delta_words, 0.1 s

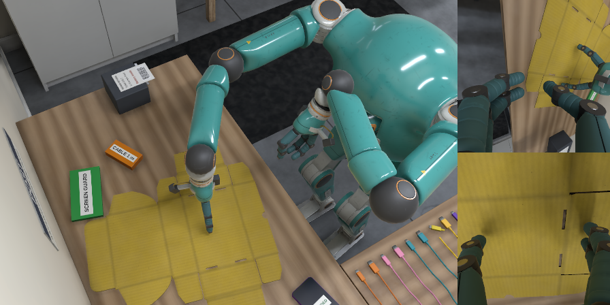R -47 1167 584, 0 100 1, -26 -1 97, 126, tips 0 -75 146, 12 74 147, -12 74 147. L 175 1036 668, -40 89 -23, -77 -46 -44, 25, tips 0 21 145, 12 -20 146, -12 -20 146. Base. Camera 1199, 2 84 54, 100 -2 0

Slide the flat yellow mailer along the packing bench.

R down 16 tipaway 0t500500500i500500500m500500500 L right 0 open 1t500500499i500500500m500500500 B500500500
